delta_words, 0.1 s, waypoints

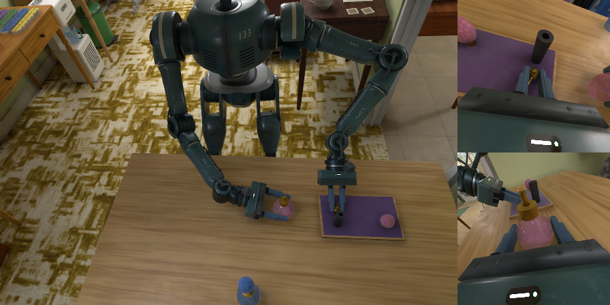R 78 915 448, 95 21 -22, -23 0 -97, 66. L 241 926 444, -5 61 -79, -100 -1 6, 18. Base. Camera 956, -9 80 60, 99 11 0

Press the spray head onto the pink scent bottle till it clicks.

R right 1 tipaway 0 close 10 L left 1 up 7 near 1 tipaway 0 close 18 B499501500
